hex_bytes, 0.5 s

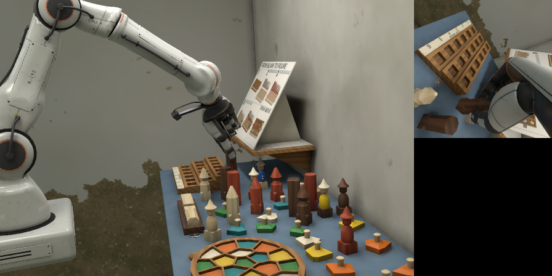R 48 304 1474, 41 91 6, -15 0 99, 11, tips 22 42 176, 23 88 178, 10 62 90, -14 59 81, -31 59 73. Base. Camera 433, -1 17 99, 100 8 0

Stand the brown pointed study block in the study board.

9F8D0E6167A27F6731FFF8027F48057F780F8067FB80C7F68058147F1800800800800800800
